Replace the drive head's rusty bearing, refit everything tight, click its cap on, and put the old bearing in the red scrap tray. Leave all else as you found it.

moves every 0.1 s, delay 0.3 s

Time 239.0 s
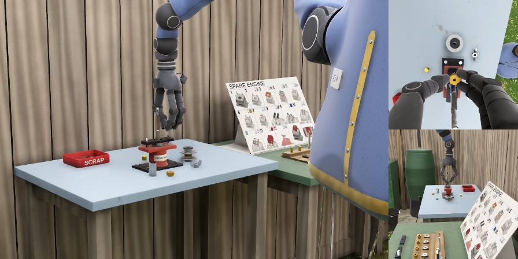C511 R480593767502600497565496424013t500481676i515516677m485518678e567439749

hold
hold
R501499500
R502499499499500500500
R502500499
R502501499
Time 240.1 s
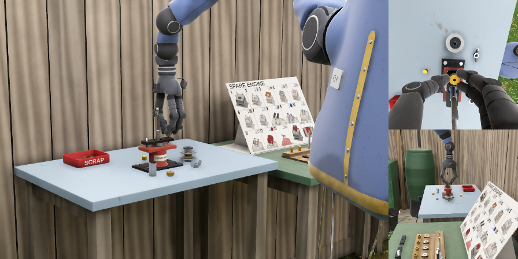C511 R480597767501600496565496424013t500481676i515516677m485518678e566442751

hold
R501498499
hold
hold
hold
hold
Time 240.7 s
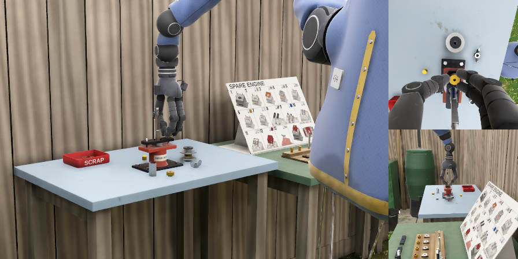C511 R480599767501600496565496424013t500481676i515516677m485518678e566443751

hold
Rt500505498i500498499m500495498
Rt500501500i500499500m500499500
Rt500499500i500501500m500501500
Rt500497500i500503500m500502500
Rt500496500i500504500m500504500
Rt500494500i500507500m500505500
Rt500496500i500507500
Rm500502500
hold
Ri500500501
R502495500
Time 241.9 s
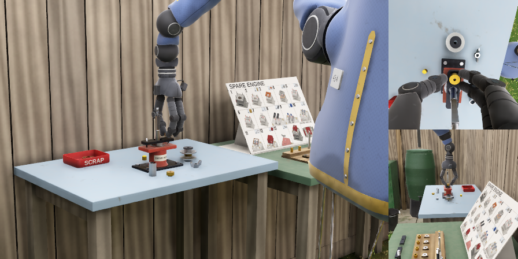C511 R480599767501600496565496424026t500475677i515522678m485524678e566443751

R502487499
R505481496
R512481489
R519488480
R524498469
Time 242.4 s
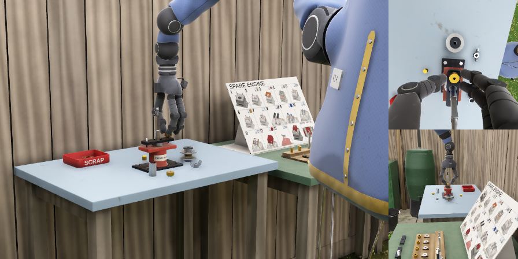C511 R480596766501600496565496424028t500474677i515524678m485524678e567441750

R522508462500500499500
R514517459
R505525460500500499500
R497529462
R492531465
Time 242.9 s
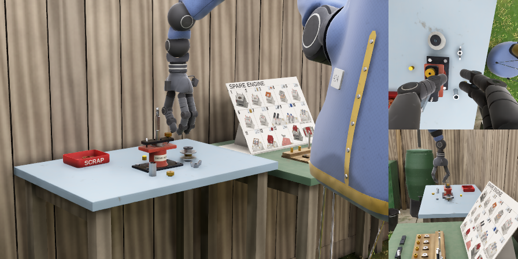C511 R490594752501600497565497424027t500474677i515524678m485525678e574436748

R488531469500500500500
R488528474
R491521483
R495512491
R498505495
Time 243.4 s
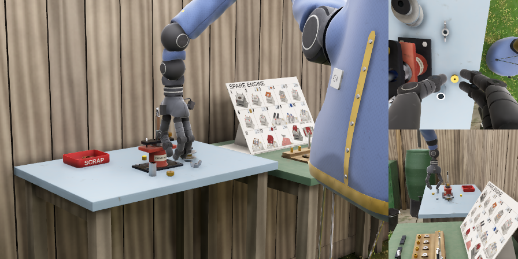C511 R486611734502600497565496424027t500474677i515524678m485525678e564448754

R500501498
R500500499
hold
R501499499
hold
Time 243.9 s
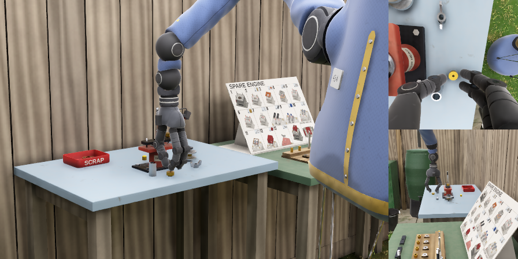C511 R483617730502600497565496424027t500474677i515524678m485524678e559456757

hold
R501505500
R501511500
R501512500
R501508500
R501503500
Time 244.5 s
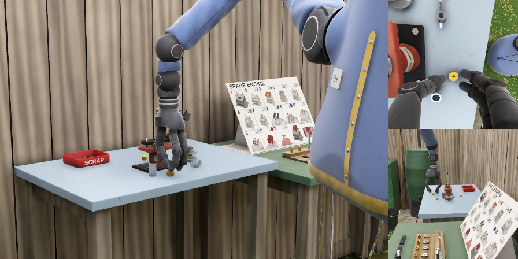C511 R483619730502600497565496424027t500474677i515524678m485524678e558457757

R501500499
Rt500505500i500494500m500495500
hold
Ri500494500m500495500
Rt500505500i500494500m500494500
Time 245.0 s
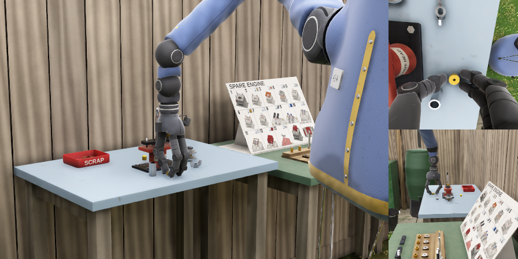C511 R483622731502600497565497424027t500475677i515524678m485524678e557460758

Rt500505500i500494500m500495500
Rt500505500i500494500m500494500
Rt500501499i500498499m500498499
Rt500504498i500497498m500496498
Rt500508497i500495497m500494497
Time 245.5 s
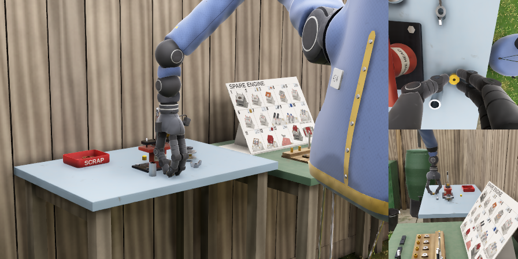C511 R483622731502600497565497424014t500480677i515516679m485518679e557460758

Rt500510496i500493497m500493497
Ri500494498
Rt500509497
R501499499
hold
hold
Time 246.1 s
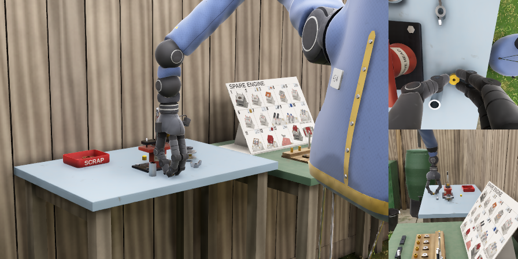C511 R483622731502600497565497424012t500481676i515514678m485516678e557460758

R500486501
R497472503
R489461511
R483458519e503479490
R478459526
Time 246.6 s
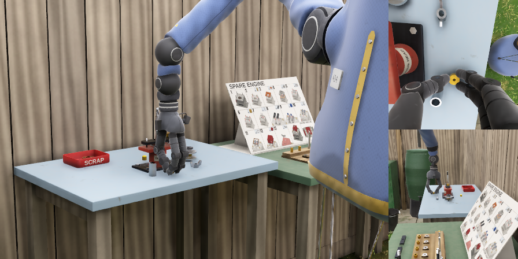C511 R483619731502600497565496424012t500481676i515514678m485517678e558459758

R475462527
R474465527
R475467527
R480480522
R487494516
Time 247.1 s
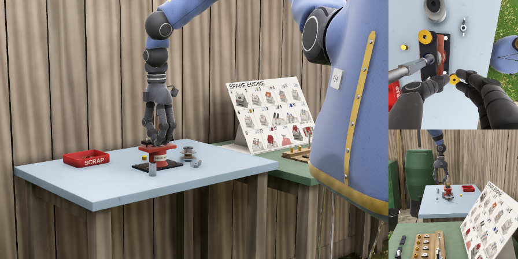C511 R472598743502600497565496424012t500481676i515514678m485517678e560448753

R494506508
R498510503
R501508499
R501503498
R501500498
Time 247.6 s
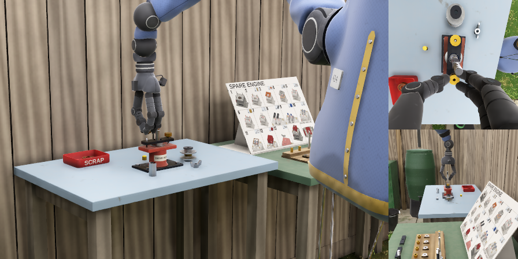C511 R464594752503600497565496424012t500481676i515514678m485517678e556447752

R501499499
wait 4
R501499500
R501500500
R501502500
R501502499
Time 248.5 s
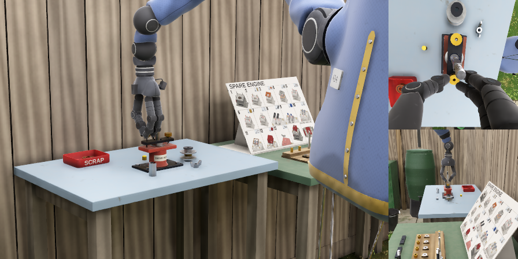C511 R463596752502600497565496424012t500481676i515514678m485517678e555449752

R501502499
R502502499
R502502500
R501501500
hold
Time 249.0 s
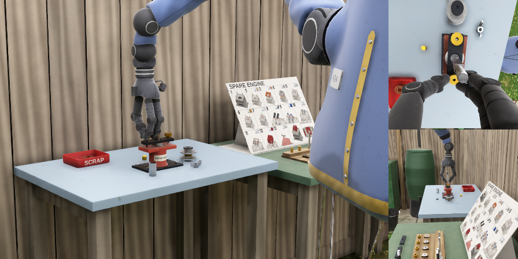C511 R463598752502600497565496424012t500481676i515514678m485517678e555450753

R501498499
hold
hold
hold
hold
hold
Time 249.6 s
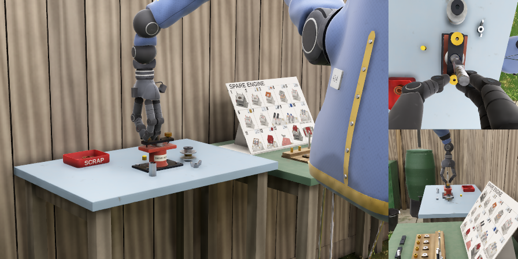C511 R463598752502600497565496424012t500481677i515515678m485517678e555451753

Rt500505499i500496499m500496499
Rt500501500i500499500m500499500
Rt500499500i500501500m500501500
Rt500497500i500503500m500503500
Rt500496500i500504500m500504500
Rt500494500i500509500m500507500
Rt500496500
Rm500503500
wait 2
R502495499t500493500i500507500m500507500
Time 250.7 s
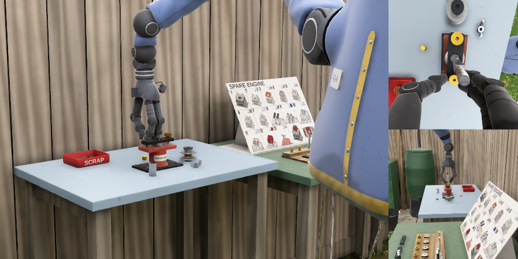C511 R463599752502600497565496424026t500475677i515522678m485524678e555451753

R501487498502500501500t500485500i500515500m500515500
R501483494505500504500t500483500i500517500m500517500
R500488488509500508500
R500501485513500512500
R500515485517500515500
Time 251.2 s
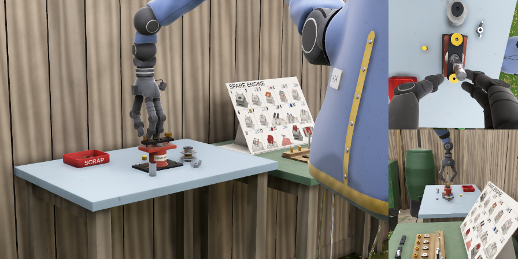C511 R463596752501600499565499424046t500465677i515533679m485533678e556449752

R500522486516500514500
R500519489511500510500
R501513494507500506500
R502507496
R501502498501500501500
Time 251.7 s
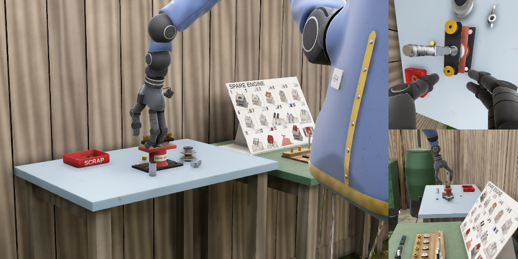C511 R462601746480595524562531428063t500457677i515542678m485542678e559448752

R501499499501500501500
R501499499
hold
hold
hold
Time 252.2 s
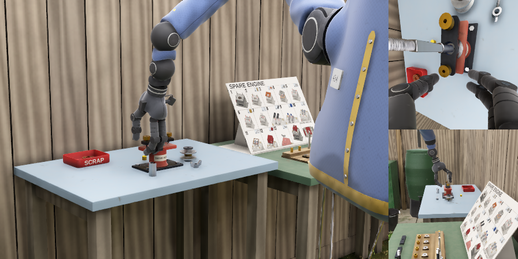C511 R462604745476593529560538430063t500456677i515542678m485542678e557451754

R510498489
R517498482500499500500
R513497494
R506498511
R510499520
R521499520
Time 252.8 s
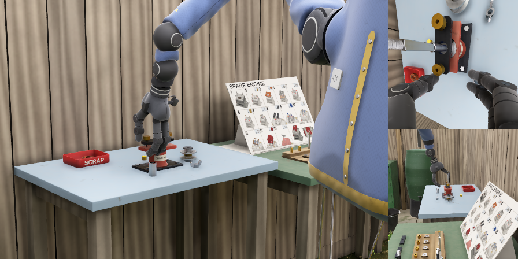C511 R465604741475593529561538430063t500456677i515542678m485542678e557450753

R528498509
R527498500t500507499
R508498505t500507499
R486499513t500505499
R469500501e480517505
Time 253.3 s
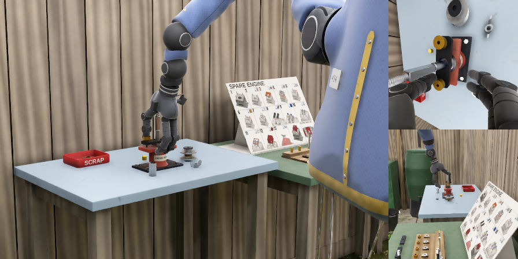C511 R472604748475593528561538430069t500451677i515543678m485542678e564445752

R464500480t500499500e471522506
R484499470
R508497474
R513496493
R507497512
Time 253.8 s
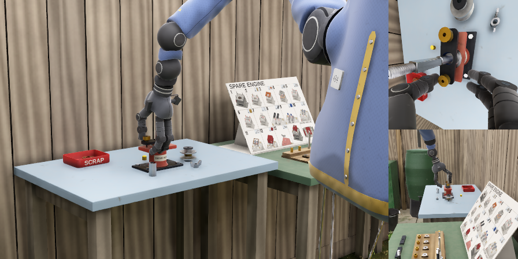C511 R464604746476593528561537430062t500458676i515543678m485542678e558449753

R510500521
R521499521t500499501
R528498509t500503500
R527498500t500506500
R508498506t500507500
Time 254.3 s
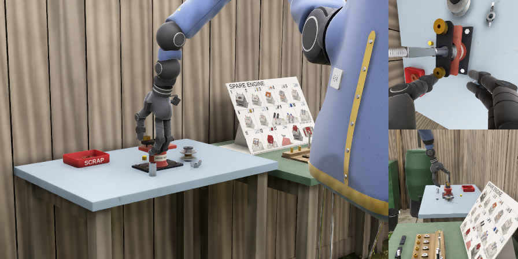C511 R466604745475593528562538431067t500453677i515543678m485542678e560448753

R487498514t500506500
R469500500t500503499
R463500479t500500499
R483499470t500498500
R508498475e494501499
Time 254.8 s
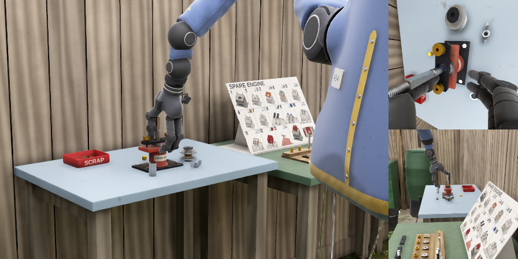C511 R472604750475593529561538430063t500457677i515543678m485542678e565445752

R514496493
R508497511
R511499521
R521499521
R528498509t500504499
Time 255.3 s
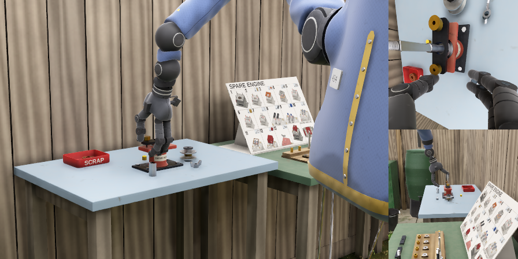C511 R466604741475593529561538430064t500456677i515543678m485542678e558449753

R526498499t500507499
R508498506t500507499
R486498514t500506499
R469500501
R463500481t500499500
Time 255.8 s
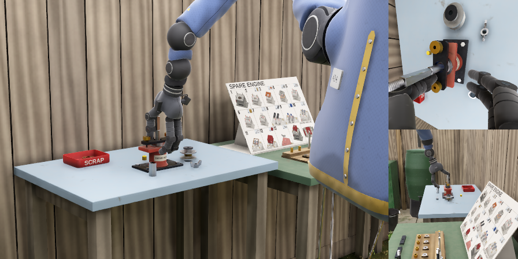C511 R475604747475593528561538430066t500453677i515543678m485542678e565444752

R474499480
hold
hold
hold
hold
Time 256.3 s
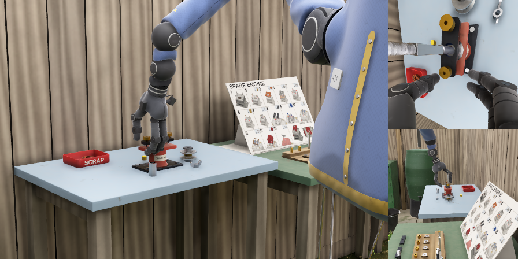C511 R462604745476593528561537430062t500458676i515543678m485542678e557451754

hold
R500500499
R499500499
R500499499
hold
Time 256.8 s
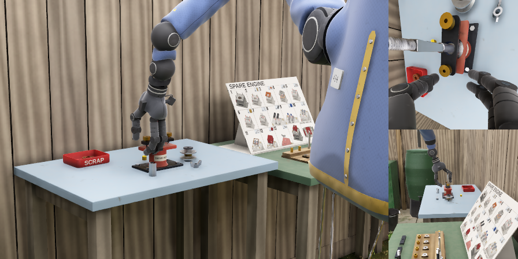C511 R462604745475593529561538430063t500457676i515543678m485542678e557451754

hold
R510498489
R518498481
R514498493
R506498512
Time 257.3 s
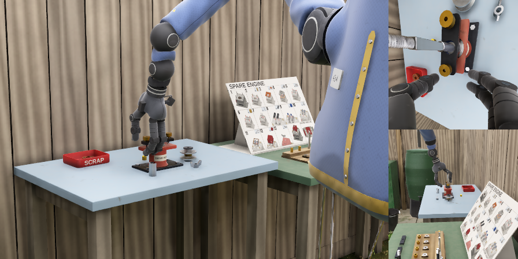C511 R461604744475593529561538430063t500457676i515543678m485542678e557452754

R510499521
R520499520t500499501
R528498508t500503500
R526497499t500505500
R508498505t500507500
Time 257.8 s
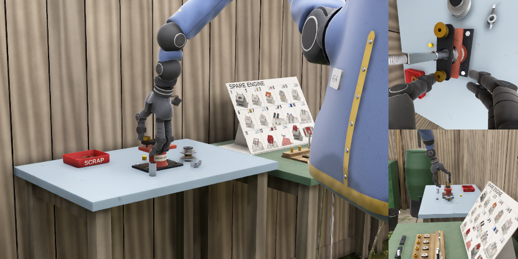C511 R467605746475593529561538431068t500452677i515543678m485542678e560449754

R487499513t500506500e493507502
R469500500t500503500e480517505
R463500479t500500499e472524507
R483498470
R508497474t500498500
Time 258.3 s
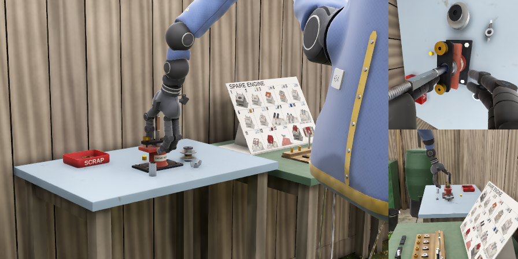C511 R470604751475593529561538430062t500458677i515543678m485542678e564446753

R514496493
R508497512
R510499521
R520500520
R527499509t500503499
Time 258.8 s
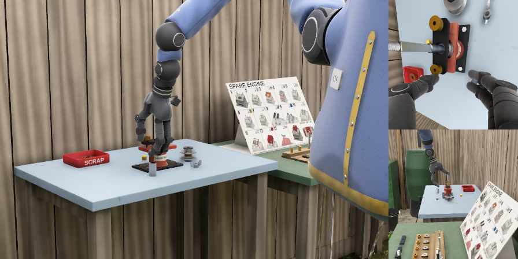C511 R466604741475593529561538430063t500457677i515543678m485542678e558450754

R526498499t500506499
R508498505
R488498513t500506499
R469500500
R464500479t500501500
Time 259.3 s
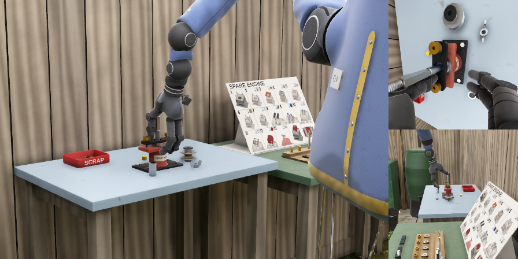C511 R475604748475593528561538430066t500454677i515543678m485542678e565445752

R484499470t500498501
R508498474
R513496493
R507497511
R510499520
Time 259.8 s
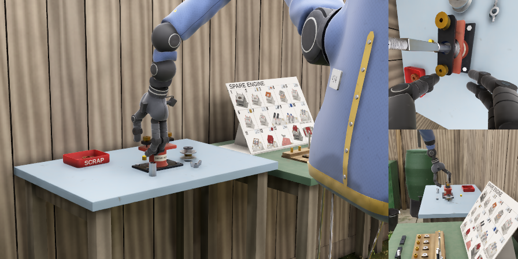C511 R464605742476593528561537430063t500457677i515543678m485542678e558452754

R520499520
R528498509t500504499e514486496
R526498500t500506499
R508498505t500507499
R487499513t500506499
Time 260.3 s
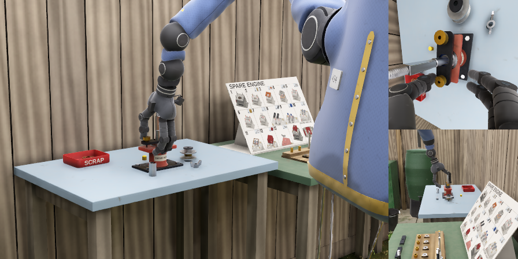C511 R470605748476593528561538430069t500451677i515543678m485542678e562448753

R469500500
R462500481t500499500
R474498480
hold
R502497498
